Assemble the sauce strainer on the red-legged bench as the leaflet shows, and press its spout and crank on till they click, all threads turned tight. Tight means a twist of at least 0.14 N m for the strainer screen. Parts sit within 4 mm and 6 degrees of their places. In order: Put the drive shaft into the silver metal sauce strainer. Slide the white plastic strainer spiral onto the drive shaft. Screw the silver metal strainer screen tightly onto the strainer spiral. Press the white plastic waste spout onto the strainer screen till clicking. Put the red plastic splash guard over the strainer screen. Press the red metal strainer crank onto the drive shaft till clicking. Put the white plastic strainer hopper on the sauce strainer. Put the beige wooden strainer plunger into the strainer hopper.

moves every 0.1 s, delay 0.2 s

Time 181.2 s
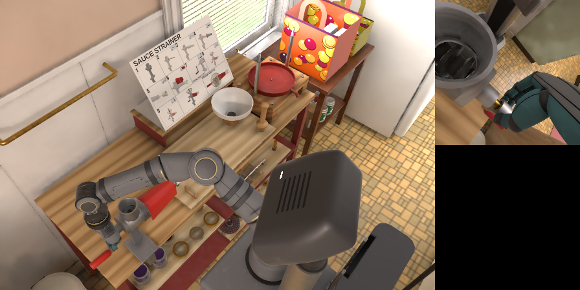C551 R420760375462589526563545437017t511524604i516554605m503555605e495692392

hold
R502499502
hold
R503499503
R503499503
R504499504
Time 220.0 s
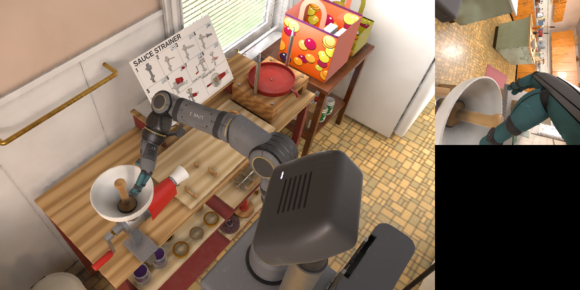C551 R448707394444583495506497400081t513490603i518588605m504589606e533662377

R504495501
hold
hold
hold
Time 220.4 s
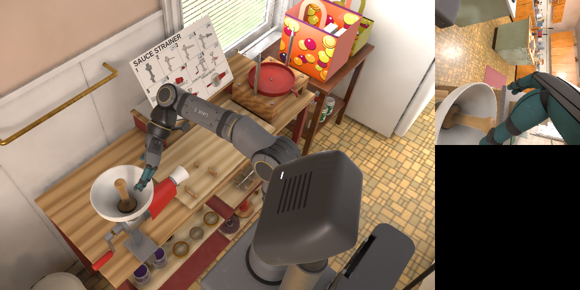C551 R451702394444583494506497400081t513490603i518588605m504589606e534661374

hold
hold
hold
hold
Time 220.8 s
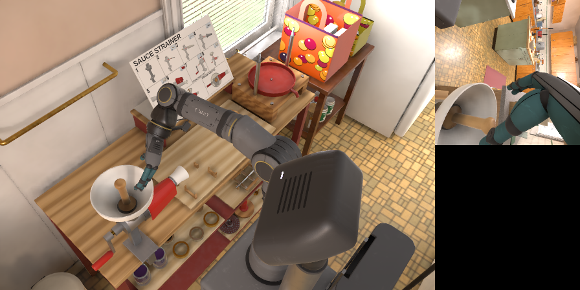C551 R452702394444583494506497400081t513490603i518588605m504589606e534661374

hold
hold
hold
